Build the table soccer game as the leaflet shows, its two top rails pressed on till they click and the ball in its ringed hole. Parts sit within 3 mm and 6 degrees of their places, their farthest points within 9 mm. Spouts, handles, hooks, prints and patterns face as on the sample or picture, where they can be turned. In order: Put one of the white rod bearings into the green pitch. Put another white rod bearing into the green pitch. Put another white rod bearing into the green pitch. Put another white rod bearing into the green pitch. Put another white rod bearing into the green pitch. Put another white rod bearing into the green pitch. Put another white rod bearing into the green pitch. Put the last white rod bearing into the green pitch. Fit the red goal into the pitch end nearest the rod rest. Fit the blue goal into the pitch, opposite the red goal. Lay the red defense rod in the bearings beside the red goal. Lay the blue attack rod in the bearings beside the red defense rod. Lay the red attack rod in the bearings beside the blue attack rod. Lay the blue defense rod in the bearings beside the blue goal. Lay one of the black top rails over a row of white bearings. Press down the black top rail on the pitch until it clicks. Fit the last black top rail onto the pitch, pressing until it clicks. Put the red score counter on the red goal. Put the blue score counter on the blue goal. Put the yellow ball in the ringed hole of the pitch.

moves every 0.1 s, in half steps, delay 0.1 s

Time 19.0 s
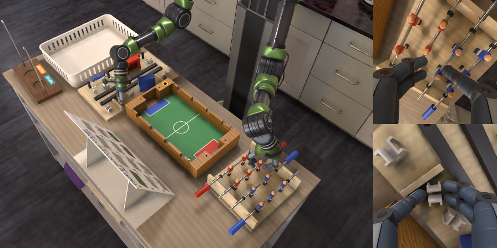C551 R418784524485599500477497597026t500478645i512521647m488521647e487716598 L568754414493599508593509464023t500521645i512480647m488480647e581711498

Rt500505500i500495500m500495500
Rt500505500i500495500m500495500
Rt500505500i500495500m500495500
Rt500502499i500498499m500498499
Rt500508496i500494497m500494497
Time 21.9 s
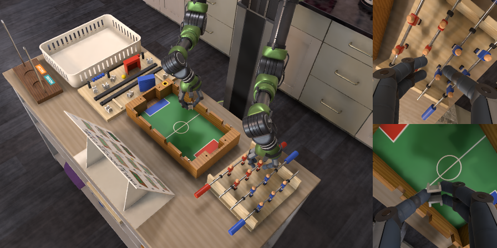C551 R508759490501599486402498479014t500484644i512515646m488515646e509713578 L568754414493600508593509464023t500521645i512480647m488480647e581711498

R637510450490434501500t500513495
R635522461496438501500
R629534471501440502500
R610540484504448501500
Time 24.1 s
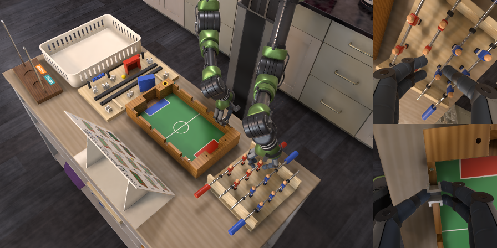C551 R541772481508599486427497431014t500484644i512515646m488515646e522701563 L568754414493599508593509464023t500521645i512480647m488480647e581711498

R499514504
R501512504
R501514502
R501514502
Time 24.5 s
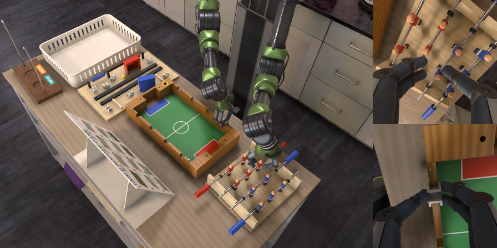C551 R541774481509599486427497431014t500484644i512515646m488515646e522701562 L568754414493599508593509464023t500521645i512480647m488480647e581711498

R499512503
R499508504
hold
hold
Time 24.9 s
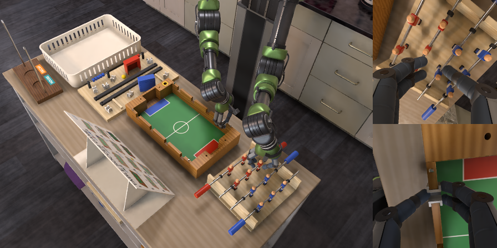C551 R541776481509599486427497431014t500484644i512515646m488515646e522700561 L568754414493599508593509464023t500521645i512480647m488480647e581711498

hold
hold
Rt500507498i500494498m500494498
Rt500501500i500499500m500499500
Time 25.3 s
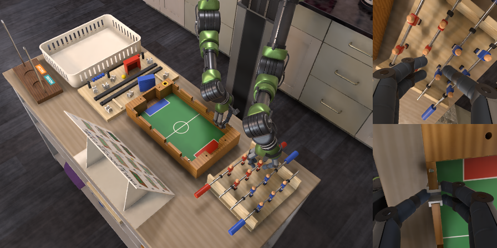C551 R541776481509599486427497431014t500484645i512515646m488515646e522700562 L568754414493599508593509464023t500521645i512480647m488480647e581711498

Rt500499500i500502500m500502500
Rt500498500i500503500m500503500
Rt500497500i500503500m500503500
hold
R501498502i500502500m500502500
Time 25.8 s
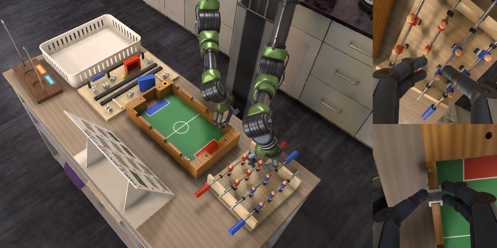C551 R541776481509599486427497431023t500480645i512520646m488520646e522700562 L568754414493599508593509464023t500521645i512480647m488480647e581711498

Rt500498500i500502500m500502500
R501492502
R501482504t500498500
R499468504498500501500i500501500
R496450508496498499500
R487444512485494500500
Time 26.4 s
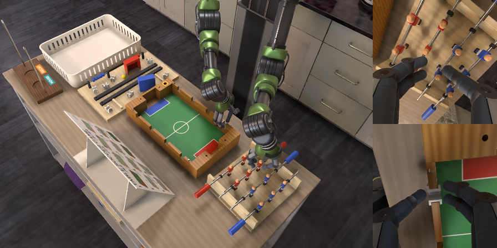C551 R541773481508599486427496431026t500478645i512521647m488521646e522702563 L568754414493599508593509464023t500521645i512480647m488480647e581711498

R474448523471486501500
R457460537456478506500
R441472552444470509500
R426478570440464517500
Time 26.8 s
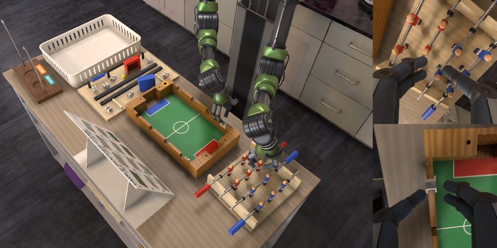C551 R537765484509595470433483427026t500478645i512521647m488521646e520713578 L568754414493599508593509464023t500521645i512480647m488480647e581711498

R412482587443458524500
R403482598452458534500
R397484606462460539500
R397488610472464543500
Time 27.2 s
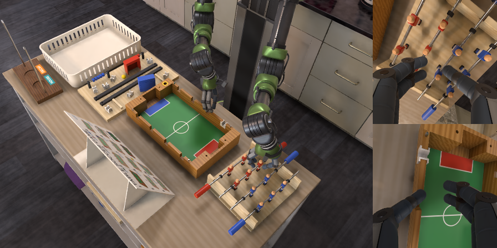C551 R522762497507582444455453424026t500478645i512521647m488521646e518724602 L568754414493599508593509464023t500521645i512480647m488480647e581711498

R395492613483468545500
R398494614492472547500
R398496616500476546500
R398498616506478544500
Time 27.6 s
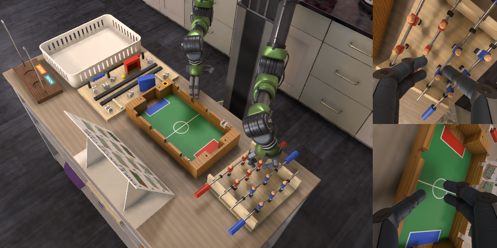C551 R505761514499577436483437424026t500478645i512521647m488521646e519727621 L568754414493599508593509464023t500521645i512480647m488480647e581711498

R398500616511482543500
R401500618515484541500
R401502618518486538500
R403502619522488535500
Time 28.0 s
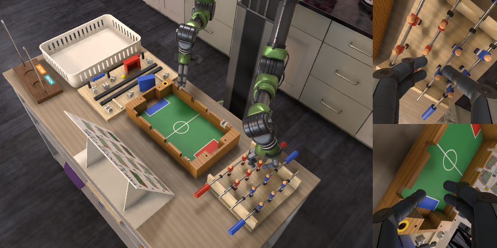C551 R489761533488579440506440420026t500478645i512521647m488521646e522727634 L568754414493599508593509464023t500521645i512480647m488480647e581711498

R406504620527490531500
R408510621533492525500
R411516623540492519500
R413522624542494512500
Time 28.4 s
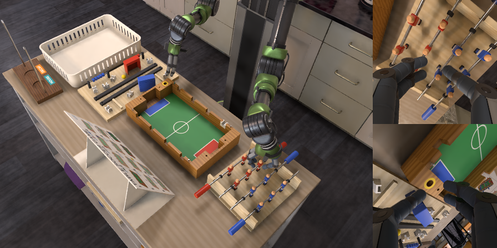C551 R473762552478584450520454413026t500478645i512521647m488521646e527726640 L568754414493599508593509464023t500521645i512480647m488480647e581711498

R418528625544494505500
R420534626543494497500
R423536627545492490500
R427538626545490482500
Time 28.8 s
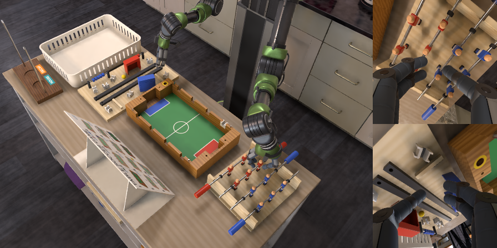C551 R459767575480594473525478406026t500478645i512521647m488521646e530726639 L568754414493599508593509464023t500521645i512480647m488480647e581711498

R432536622543488472500
R442532609536490470500
R456526585529492472500
R470518558519494479500
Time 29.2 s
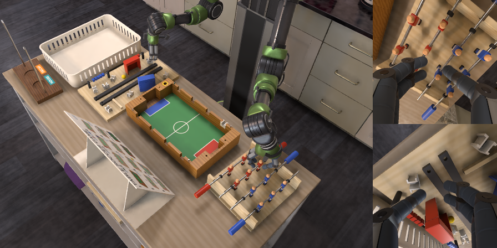C551 R450772592494599491529493405026t500478645i512521647m488521646e526727632 L568754414493599508593509464023t500521645i512480647m488480647e581711498

R485510532
hold
hold
hold
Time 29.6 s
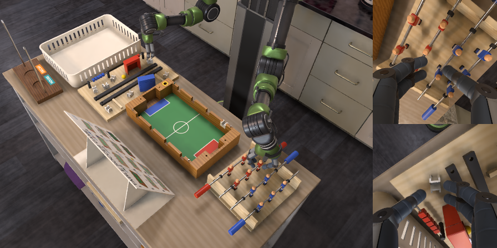C551 R448774597501600497531497405026t500478645i512521647m488521646e524727630 L568754414493600508593509464023t500521645i512480647m488480647e581711498

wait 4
R500500500
hold
hold
hold
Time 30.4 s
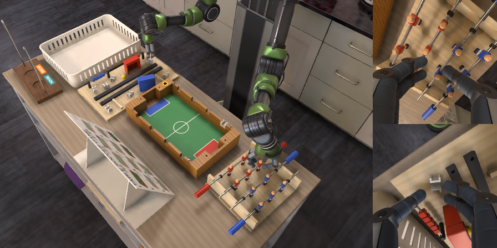C551 R448774597501600497531497405026t500478645i512521647m488521646e524727630 L568754414493599508593509464023t500521645i512480647m488480647e581711498

R501508502
R500518500
R500532500
R500542500
R500540500
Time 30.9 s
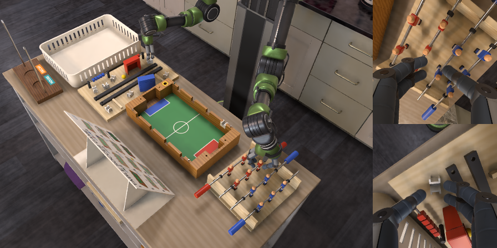C551 R447777597501600497531497405026t500478645i512521647m488521646e524727630 L568754414493599508593509464023t500521645i512480647m488480647e581711498

R501534502
R501520502
hold
hold
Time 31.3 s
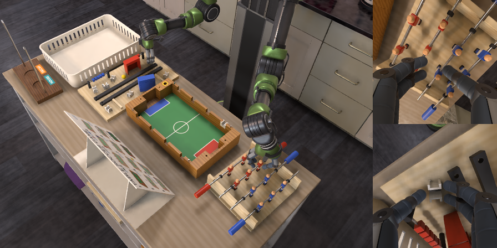C551 R447782597501600497531497405026t500478645i512521647m488521646e524727630 L568754414493599508593509464023t500521645i512480647m488480647e581711498

hold
hold
Rt500504500i500495500m500495500
hold
Rt500504500i500495500m500495500
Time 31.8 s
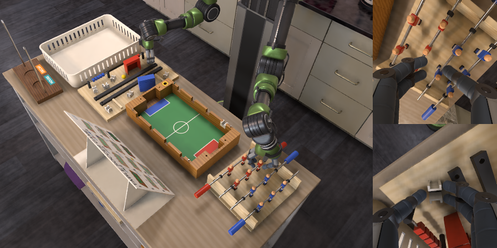C551 R447782597501600497531497405020t500480645i512518647m488518647e524727630 L568754414493599508593509464023t500521645i512480647m488480647e581711498

Rt500504500i500495500m500495500
Rt500504500i500495500m500495500
Rt500501500i500499500m500499500
Rt500506498i500496498m500495498
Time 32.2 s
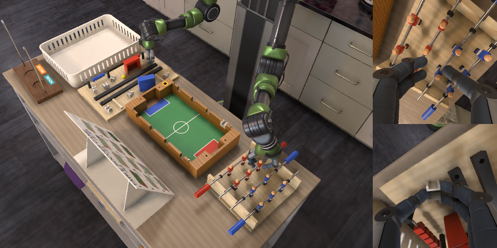C551 R447782597501600497531497405016t500482646i512515647m488515647e524727630 L568754414493599508593509464023t500521645i512480647m488480647e581711498

Rt500512495i500491496m500491496
Rt500516493i500488495m500488495
hold
R501494502i500488496m500488495
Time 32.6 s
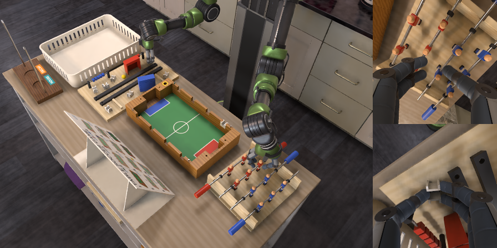C551 R447782597501600497531497405013t500484645i512514646m488514646e524727630 L568754414493599508593509464023t500521645i512480647m488480647e581711498

R498486501501500502500
R496468499
R493448498497500505500
R501434489497494505500
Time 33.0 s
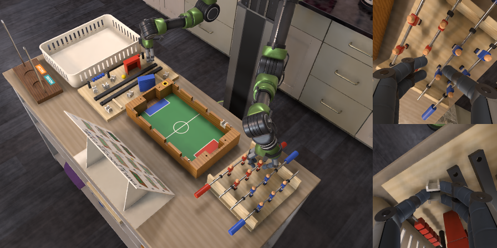C551 R447778596500600497531497405013t500484645i512514646m488514646e524727630 L568754414493600508593509464023t500521645i512480647m488480647e581711498

R515432474499482504500
R539442452501464502500
R564458429502446499500
R583470411503434497500 L501498502
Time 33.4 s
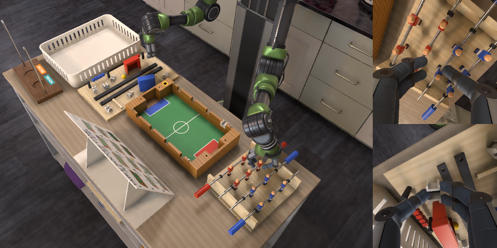C551 R451769590498600497546498411013t500484645i512514646m488514646e525727631 L568754414493600508593509464023t500521645i512480647m488480647e581711498

R592478399503424497500
R594480394503420497500
R593482391501418497500
R593482389500418500500
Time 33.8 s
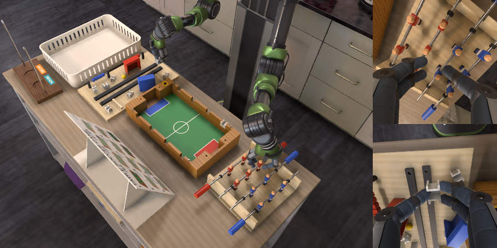C551 R466765573500600499579499438013t500484645i512514646m488514646e524727634 L568754414493600508593509464023t500521645i512480647m488480647e581711498

R593482384500420500500
R595484384499420498500
R597484381499422498500
R597488381499424498500
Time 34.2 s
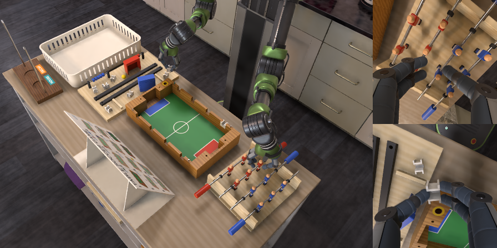C551 R481762554500600501598500479013t500484645i512514646m488514646e521727631 L568754414493600508593509464023t500521645i512480647m488480647e581711498

R596492379499426498500
R597496381499430498500
R596498379497432499500
R596498379497436497500
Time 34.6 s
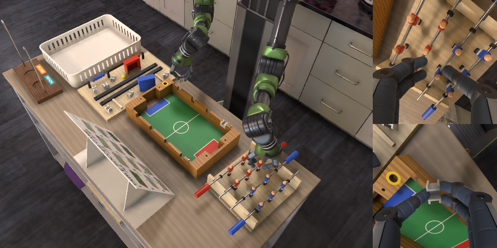C551 R497762534500600501598499519013t500484645i512514646m488514646e520727620 L568754414493600508593509464023t500521645i512480647m488480647e581711498

R596498379499438496500
R596498379499440496500
R596498379499442498500
R590502387499448498500
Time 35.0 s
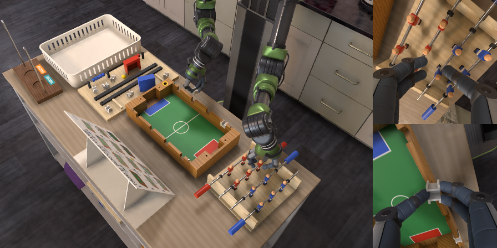C551 R514762512501600502584498554013t500484645i512514646m488514646e521725606 L568754414493600508593509464023t500521645i512480647m488480647e581711498

R580510401499456498500
R562518424499466496500
R539524452497478497500
R521522474497488499500
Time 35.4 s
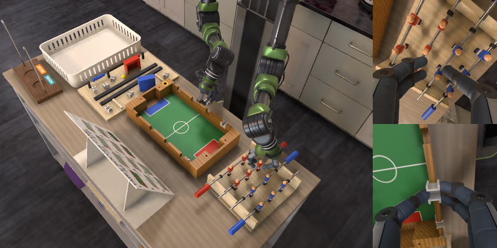C551 R523764500502600503574497568013t500484645i512514646m488514646e524721596 L568754414493599508593509464023t500521645i512480647m488480647e581711498

hold
hold
hold
hold
hold
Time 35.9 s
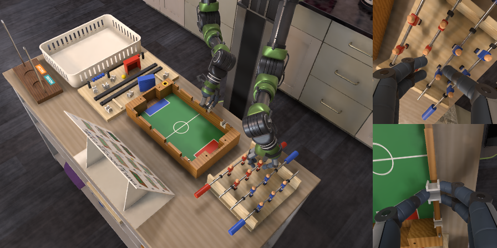C551 R524766499501600502572497569013t500484645i512514646m488514646e525721595 L568754414493599508593509464023t500521645i512480647m488480647e581711498

R499500504496502501500
R500502506494502502500
R502506506
R502510506
R501512504
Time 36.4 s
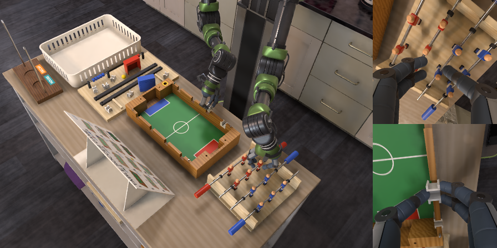C551 R524767499501600500573500569013t500484645i512514646m488514646e525722596 L568754414493599508593509464023t500521645i512480647m488480647e581711498

R501514502
R499514503
R499514503
R499514504
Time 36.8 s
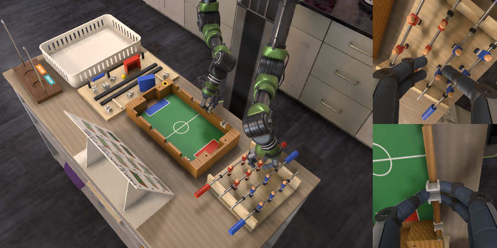C551 R524769499501600500573500569013t500484645i512514646m488514646e524722597 L568754414493599508593509464023t500521645i512480647m488480647e581711498

R501514504
R501514502
R501514502
R499514503
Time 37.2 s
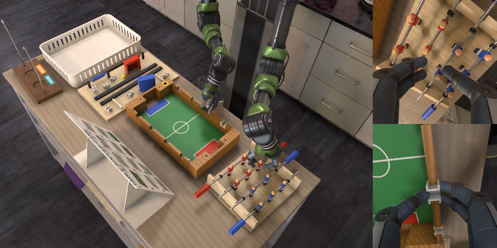C551 R524772499501600500573500569013t500484645i512514646m488514646e524722597 L568754414493599508593509464023t500521645i512480647m488480647e581711498

R499514503
R499514504
hold
R501504504
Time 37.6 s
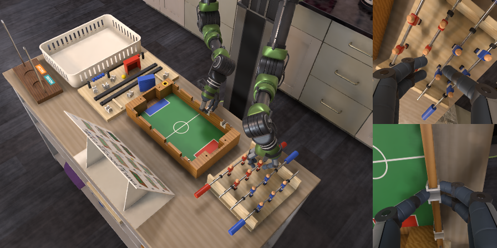C551 R524774499501600500573500569013t500484645i512514646m488514646e524722597 L568754414493599508593509464023t500521645i512480647m488480647e581711498

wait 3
Rt500511496i500491496m500491496
Rt500504499i500497499m500497499
Rt500499500i500501500m500501500
Rt500498500i500502500m500502500
Rt500497500i500503500m500503500
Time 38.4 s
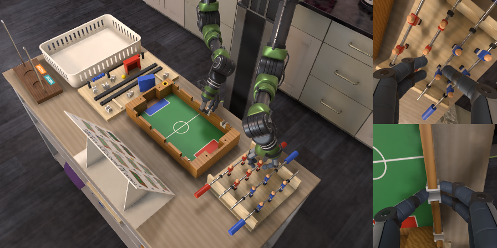C551 R524775499501600500573500569018t500481645i512516646m488516646e524722597 L568754414493599508593509464023t500521645i512480647m488480647e581711498

Rt500496500i500504500m500504500
hold
Rt500499500i500504500m500503500
R501496502t500499500m500502500
R501488502m500502500
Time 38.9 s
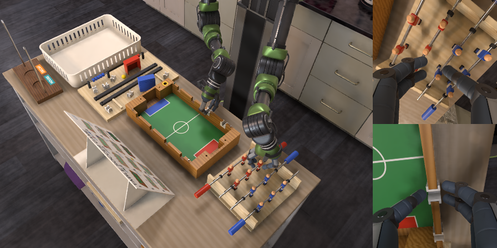C551 R524775499501600500573500569025t500478645i512520646m488520646e524722597 L568754414493599508593509464023t500521645i512480647m488480647e581711498

R499476503
R496460508500502500500
R488446516500506500500
R471448541500512500500
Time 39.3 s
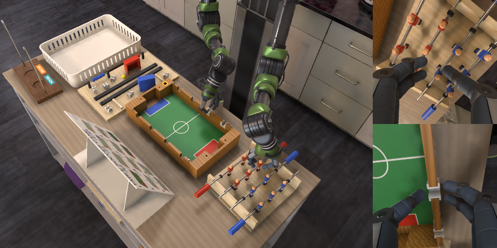C551 R524769500501600500573500568027t500478645i512521646m488522646e524722597 L568754414493599508593509464023t500521645i512480647m488480647e581711498

R452458566500520500500
R433476593500530500500
R419486610500538500500
R410494621500544500500
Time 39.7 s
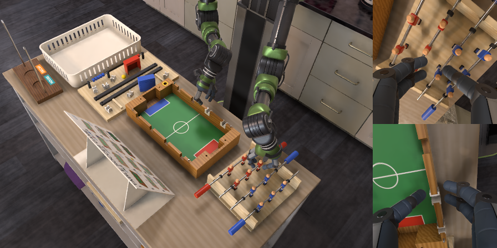C551 R515764512501600499582500557027t500478645i512521646m488522646e522725607 L568754414493599508593509464023t500521645i512480647m488480647e581711498

R407498624502546499500
R407500624502548499500
R407500624502552499500
R407504624502554499500
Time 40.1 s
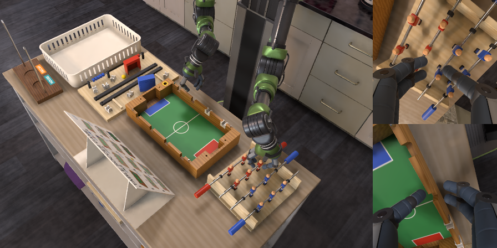C551 R501764529502600499593499536027t500478645i512521646m488522646e520727622 L568754414493599508593509464023t500521645i512480647m488480647e581711498

R409510623502558499500
R411522623502560499500
R412534620502560499500
R415542615502560499500
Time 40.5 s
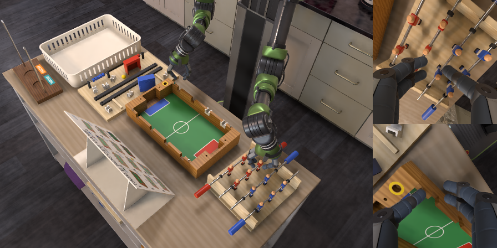C551 R486766549503600499600498505027t500478645i512521646m488522646e522727634 L568754414493599508593509464023t500521645i512480647m488480647e581711498

R420546605502558499500
R437540585503548501500
R455530563503536501500
R474518538
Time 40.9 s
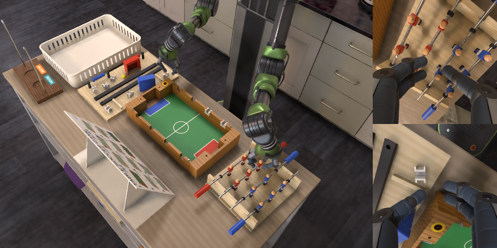C551 R473774566503600499596497472027t500478645i512521646m488522646e526726639 L568754414493599508593509464023t500521645i512480647m488480647e581711498

hold
hold
R499500503500502500500
hold
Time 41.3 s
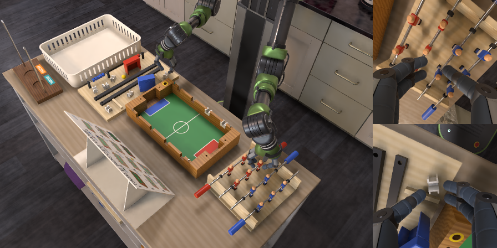C551 R472775568503600499595497468027t500478645i512521646m488522646e526726639 L568754414493599508593509464023t500521645i512480647m488480647e581711498

hold
R499508503
R499516503
R499530503
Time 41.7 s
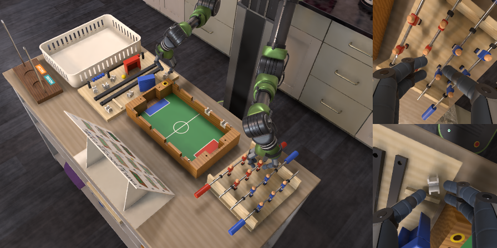C551 R472776568503600499595497468027t500478645i512521646m488522646e526726639 L568754414493599508593509464023t500521645i512480647m488480647e581711498

R499542503
R499542503
R501534502
R501520502
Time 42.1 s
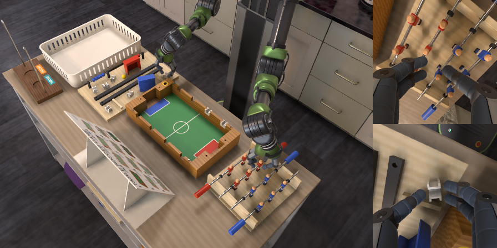C551 R471782568503600500595497468027t500478645i512521646m488522646e526726639 L568754414493599508593509464023t500521645i512480647m488480647e581711498

hold
hold
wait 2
Rt500504500i500495500m500495500
hold
